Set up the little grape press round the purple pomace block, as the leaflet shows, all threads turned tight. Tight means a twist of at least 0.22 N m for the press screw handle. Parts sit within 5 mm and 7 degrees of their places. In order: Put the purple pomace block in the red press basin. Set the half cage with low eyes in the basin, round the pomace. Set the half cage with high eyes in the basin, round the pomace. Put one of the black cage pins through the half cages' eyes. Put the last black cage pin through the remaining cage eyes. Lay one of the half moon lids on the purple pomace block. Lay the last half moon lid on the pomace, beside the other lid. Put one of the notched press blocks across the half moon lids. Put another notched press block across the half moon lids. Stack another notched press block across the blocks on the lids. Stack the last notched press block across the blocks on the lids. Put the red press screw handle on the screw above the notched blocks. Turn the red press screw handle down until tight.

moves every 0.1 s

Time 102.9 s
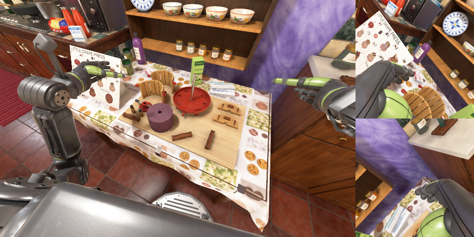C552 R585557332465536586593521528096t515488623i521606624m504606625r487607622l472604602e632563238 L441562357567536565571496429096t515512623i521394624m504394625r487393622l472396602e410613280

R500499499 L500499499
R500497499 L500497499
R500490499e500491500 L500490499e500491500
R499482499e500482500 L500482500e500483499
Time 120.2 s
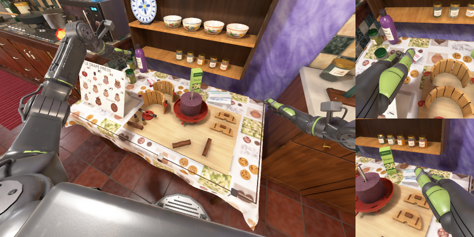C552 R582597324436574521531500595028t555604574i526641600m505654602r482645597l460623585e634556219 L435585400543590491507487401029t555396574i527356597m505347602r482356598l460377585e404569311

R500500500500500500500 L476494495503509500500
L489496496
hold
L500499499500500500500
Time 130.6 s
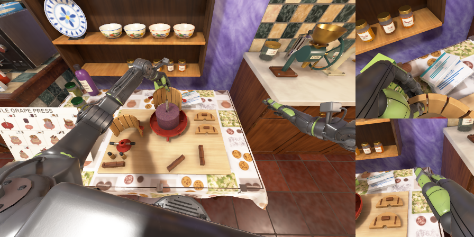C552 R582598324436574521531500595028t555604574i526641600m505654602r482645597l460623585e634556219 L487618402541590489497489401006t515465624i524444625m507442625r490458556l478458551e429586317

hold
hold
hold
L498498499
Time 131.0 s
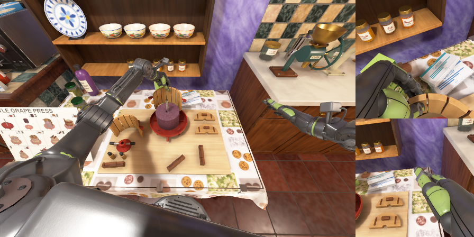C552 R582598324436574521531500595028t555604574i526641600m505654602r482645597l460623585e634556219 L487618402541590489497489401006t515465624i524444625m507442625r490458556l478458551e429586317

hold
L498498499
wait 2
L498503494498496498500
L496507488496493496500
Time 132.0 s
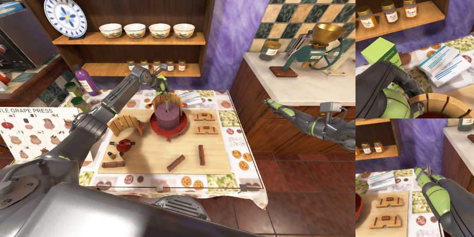C552 R582598324436574521531500595028t555604574i526641600m505654602r482645597l460623585e634556219 L486622392545589489503486401006t516465624i524444625m507442625r490457556l478458551e422592311

L499504489
L499504493
L499505496
L499506498
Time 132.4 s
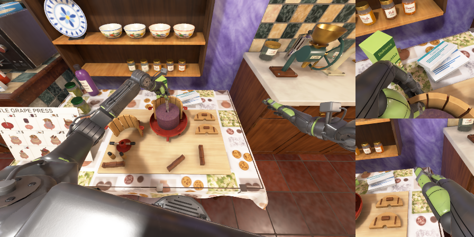C552 R582598324436574521531500595028t555604574i526641600m505654602r482645597l460623585e634556219 L486625389545588489503486401006t516465624i524444625m507442625r490457556l478458551e420594309

L499507499
L499507499
L499506499
L500505498
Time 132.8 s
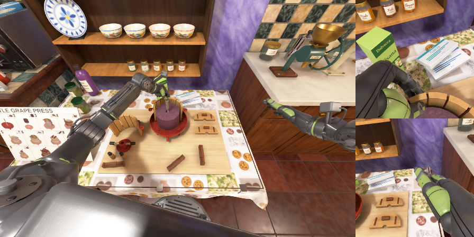C552 R582598324436574521531500595028t555604574i526641600m505654602r482645597l460623585e634556219 L485628389545588489503486401006t516464624i524444625m507442625r490457556l478458551e420595308

hold
Lt504477490m498511494
hold
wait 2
L499497498
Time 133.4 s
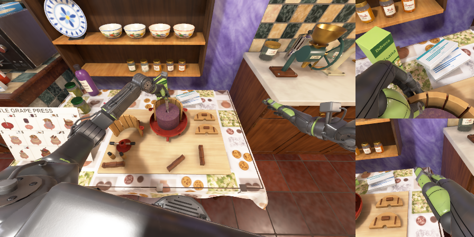C552 R582598324436574521531500595028t555604574i526641600m505654602r482645597l460623585e634556219 L486628389545588489503486401006t516464624i524443625m505442625r490457556l478458551e421595308

L498492497
L499492498
hold
hold
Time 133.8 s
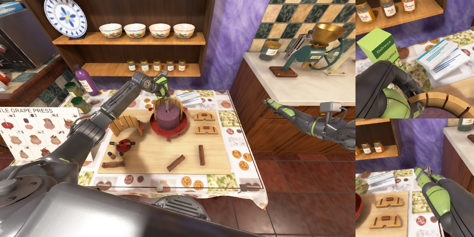C552 R582598324436574521531500595028t555604574i526641600m505654602r482645597l460623585e634556219 L486626389545588489503486401006t516464624i524443625m505442624r490457556l478458551e420595308

L499498499
L499497499500500499500
L499493499503503497500
L499490499506505495500
L498494499505504495500
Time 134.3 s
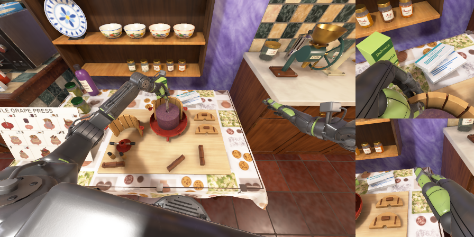C552 R582598324436574521531500595028t555604574i526641600m505654602r482645597l460623585e634556219 L486625389548587491499490401006t516464624i524443625m505442624r490457556l478458551e419595307

L498502499502502498500
L499507499
L500507499
L500506498
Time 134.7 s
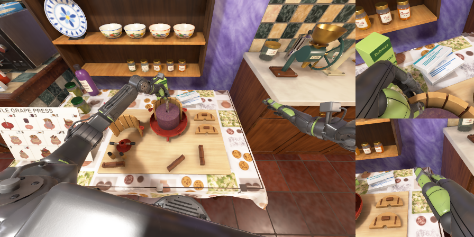C552 R582598324436574521531500595028t555604574i526641600m505654602r482645597l460623585e634556219 L486627389549586491497492400006t516464624i524443625m505442624r490457556l478458551e418597306

L499504498
Lt504477490i498512495m501510495
L499499499
hold
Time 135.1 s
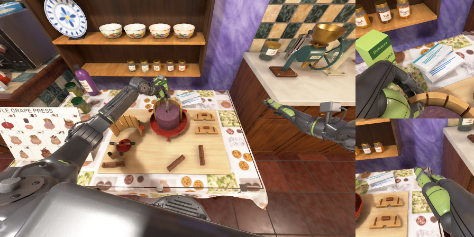C552 R582598324436574521531500595028t555604574i526641600m505654602r482645597l460623585e634556219 L486629389549586491497492400006t516464624i524444625m507442624r490457556l478458551e418597305

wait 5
L500499499
hold
hold
hold
L499497499500499500500
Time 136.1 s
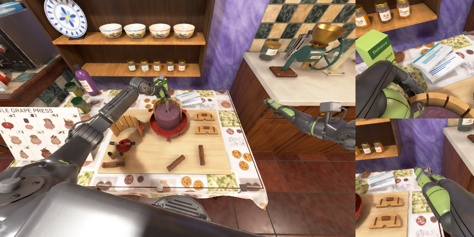C552 R582598324436574521531500595028t555604574i526641600m505654602r482645597l460623585e634556219 L486629389549586491497492400006t516464624i524444625m507442624r490457556l478458551e419597306

L499496499500498500500
L498496499500498500500
L498497499500498499500
L499499498
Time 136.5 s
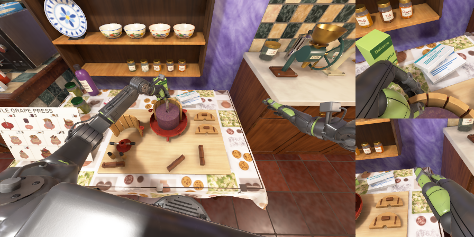C552 R582598324436574521531500595028t555604574i526641600m505654602r482645597l460623585e634556219 L486628389550586493500492400006t516464624i524444625m507442624r490457556l478458551e418598305

L499501499
hold
hold
hold
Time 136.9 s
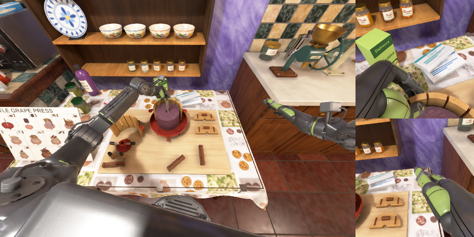C552 R582598324436574521531500595028t555604574i526641600m505654602r482645597l460623585e634556219 L486629389550586493500492400006t516464624i524444625m507442624r490457556l478458551e418598305

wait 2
L499499499t502488496i498506498m499505498
Lt499500500i500501500m500501500
Lt500502500i500498500m500498500
Lt500503500i500496500m500496500
Lt500509500i501488500m500489500r500501502l500501501
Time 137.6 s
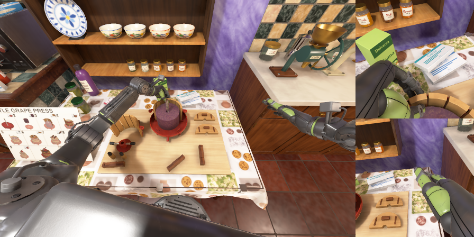C552 R582598324436574521531500595028t555604574i526641600m505654602r482645597l460623585e634556219 L486629389550586493500492400013t515468624i524441625m507439625r490457556l478458551e418598305

Lt500509500i500489500m500491501r500502506l501502505
Lt500506500i500493500r500502506l500501504
Li499498500m499499500r500503504l501502504
Lr500500504l501501504
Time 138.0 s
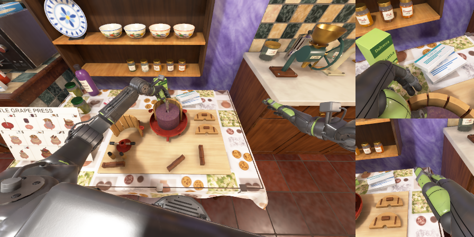C552 R582598324436574521531500595028t555604574i526641600m505654602r482645597l460623585e634556219 L486629389550586493500492400029t515475624i524432625m506432625r490461562l478461556e418598305

Lt500499500l501501504
Lt500499500r500499503
Lr500500502
Ll500500501
hold
L499494499
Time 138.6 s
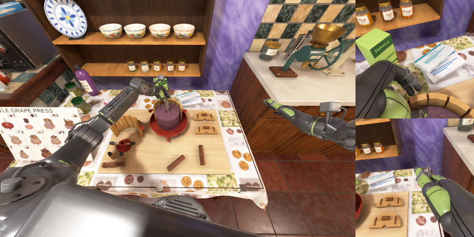C552 R582598324436574521531500595028t555604574i526641600m505654602r482645597l460623585e634556219 L486629389550586493500492400028t515475624i524432625m506432625r490460566l479461559e418598305

L499486499e497493504
L499477499
L497473498500499501500
L487472496500498504500
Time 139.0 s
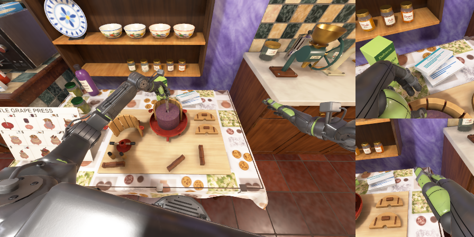C552 R582598324436574521531500595028t555604574i526641600m505654602r482645597l460623585e634556219 L485621388550586493501492400028t515475624i524432625m506432625r490460566l479461560e417595307

L471476492499496509500
L458482488498494513500
L452492486497493514500
L450500484497493514500
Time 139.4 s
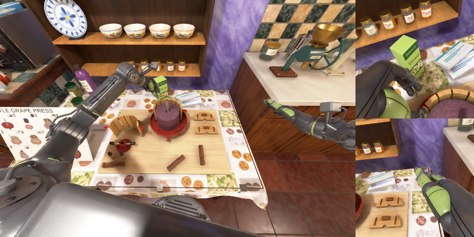C552 R582598324436574521531500595028t555604574i526641600m505654602r482645597l460623585e634556219 L469614384535594495511491401028t515475624i524432625m506432625r490460566l479461560e408589305

L451505483497493514500
L451508481496493515500
L453511480496493515500
L454514479496493514500
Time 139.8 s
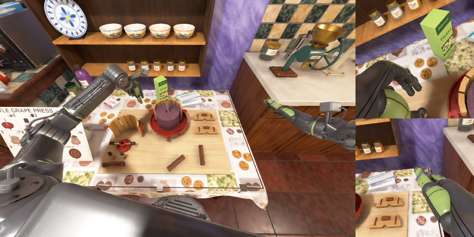C552 R582598324436574521531500595028t555604574i526641600m505654602r482645597l460623585e634556219 L447617377515599493523490403028t515475624i524432625m506432625r490460566l479461560e397585299

L455516479495493514500
L456517479495493515500e483490487
L457517480494493516500
L464515483495494513500
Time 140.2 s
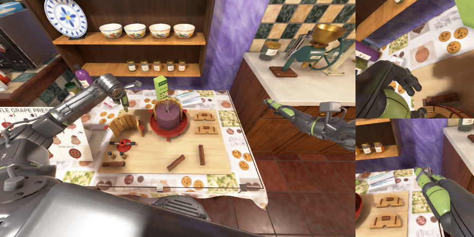C552 R582598324436574521531500595028t555604574i526641600m505654602r482645597l460623585e634556219 L428624368494599486536489407028t515475624i524432625m506432625r490460566l479461560e390581293

L474514488496496510500
L485509493498497506500
L494503497
hold
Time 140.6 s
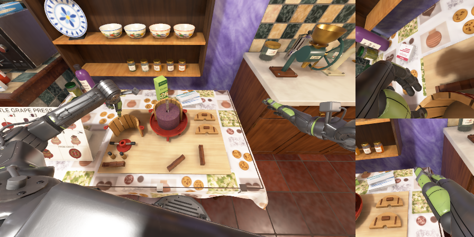C552 R582598324436574521531500595028t555604574i526641600m505654602r482645597l460623585e634556219 L419629365485597482541490410028t515475624i524432625m506432625r490460566l479461560e388581291

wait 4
L501499499
hold
hold
hold
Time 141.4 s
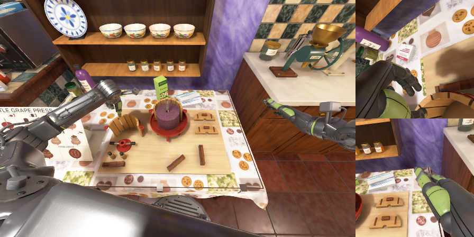C552 R582598324436574521531500595028t555604574i526641600m505654602r482645597l460623585e634556219 L420629365485597482541490409028t515475624i524432625m506432625r490460566l479461560e388581291

Le503505500
Le507515498
L500499499e511524496
Le514527496
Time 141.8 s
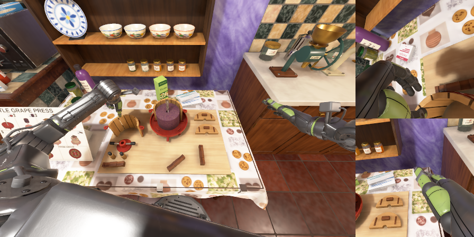C552 R582598324436574521531500595028t555604574i526641600m505654602r482645597l460623585e634556219 L420629365486597482541490409028t515475624i524432625m506432625r490460566l479461560e391587290

Le516528496
Le519528496
Le521527496
Le524526497
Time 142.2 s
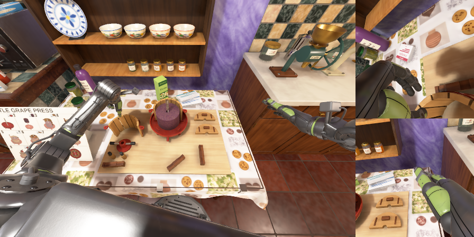C552 R582598324436574521531500595028t555604574i526641600m505654602r482645597l460623585e634556219 L420629365486597482541490409028t515475624i524432625m506432625r490460566l479461560e398599288

Le526526498
Le527524498
Le519515499
hold
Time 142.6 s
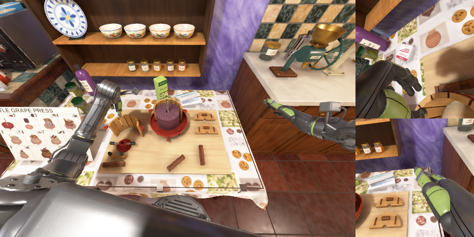C552 R582598324436574521531500595028t555604574i526641600m505654602r482645597l460623585e634556219 L420629364486597482541489410028t515475624i524432625m506432625r490460566l479461560e408608287

hold
L498506499500501501500
L498512498
L499515498
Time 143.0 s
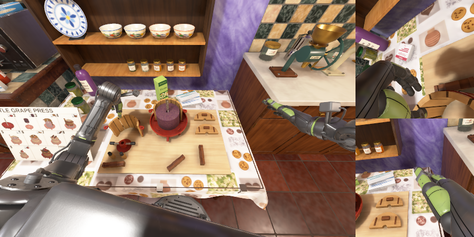C552 R582598324436574521531500595028t555604574i526641600m505654602r482645597l460623585e634556219 L419632364485597482541490409028t515475624i524432625m506432625r490460566l479461560e408609285

L500514499
L500513499
L500510499
hold
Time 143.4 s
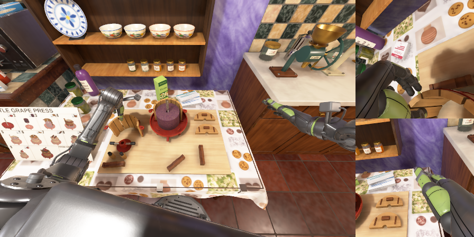C552 R582598324436574521531500595028t555604574i526641600m505654602r482645597l460623585e634556219 L419637364484597482541490409028t515475624i524432625m506432625r490460566l479461560e409611283

hold
hold
Lt500495500i500505500m500504500
hold
Li500505500m500504500
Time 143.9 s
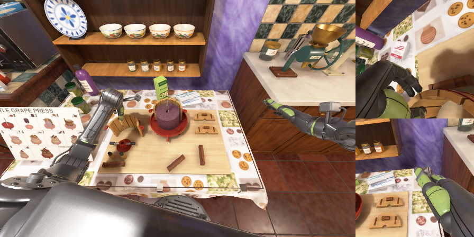C552 R582598324436574521531500595028t555604574i526641600m505654602r482645597l460623585e634556219 L420638364485597482541490409021t515471624i524435625m506435625r490460566l479461560e409611283

Lt500496500i500505500m500504500
Lt500496500i500505500m500504500
Lt500496500i500505500m500504500
Lt500496500i500505500m500504500
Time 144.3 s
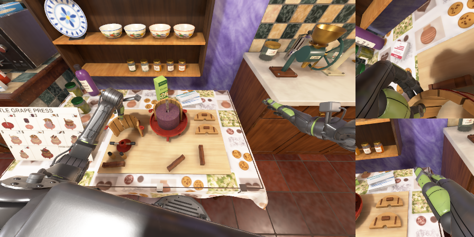C552 R582598324436574521531500595028t555604574i526641600m505654602r482645597l460623585e634556219 L420637364485597482541490409012t516467624i524441626m506439625r490460566l479461560e409611283

Lt499496500i500501500m500504500
Lt499501500m500504501
Lm500505500
Lt500493498i499505499m500502499
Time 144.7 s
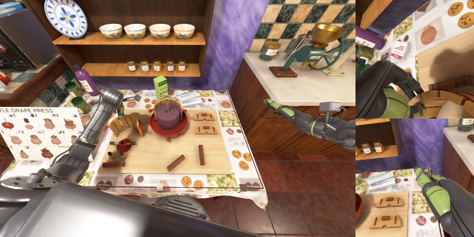C552 R582598324436574521531500595028t555604574i526641600m505654602r482645597l460623585e634556219 L420637364484597482541490409010t515468625i524441626m506443626r490460566l479461560e409611283

Lt502482494i498509497m500505496r500500497l500499498
L499500499t503473490i498512496m500508495l501500497
Lt503474490i498512495m499509495r500500497l501499497
Lr500500497l501499497
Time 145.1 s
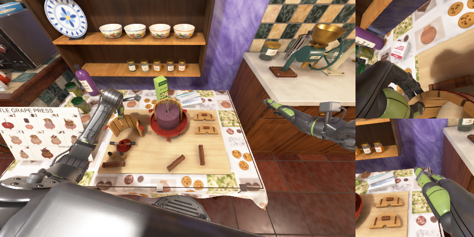C552 R582598324436574521531500595028t555604574i526641600m505654602r482645597l460623585e634556219 L419637364484597482541490409006t515465624i524443626m506444625r490460563l479461557e409611283

Lr500500497
L500495499500501500500r500500497l500500498
L502485498500502500500r500500497l500500498
L507478494500507500500
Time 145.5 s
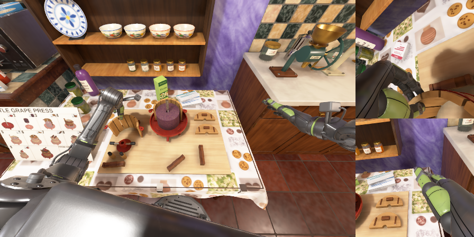C552 R582598324436574521531500595028t555604574i526641600m505654602r482645597l460623585e634556219 L420635364484597482539490409006t516465625i524443625m505444624r490460560l479460554e408610283

L516477487500516499500i497513495r500499497l500499498
L522482481500522499500
L525487479500524500500
L526490479500525500500m500507497r500499499l500499499
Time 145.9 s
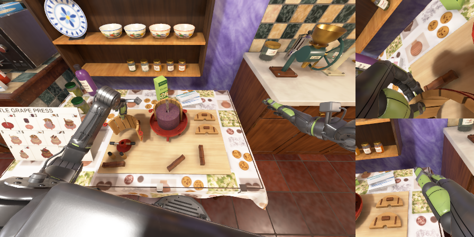C552 R582598324436574521531500595028t555604574i526641600m505654602r482645597l460623585e634556219 L428628357480597488512490401006t516465625i524443626m505444624r490459557l478459552e404609280

L525492480499526500500
L525493481499526499500
L525493481500525499500t501475490r499499499
L525493481500525499500
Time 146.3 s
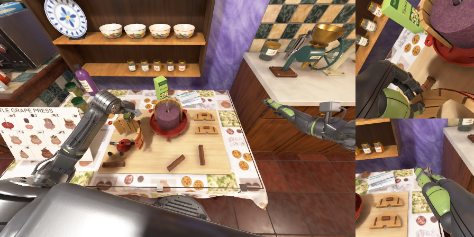C552 R582598324436574521531500595028t555604574i526641600m505654602r482645597l460623585e634556219 L439626349476597496473490404006t516465625i524443626m505444624r490458556l478458551e400608276

L524494480500525500500
L524494481500525500500
L524493481499525499500
L524492482499525499500
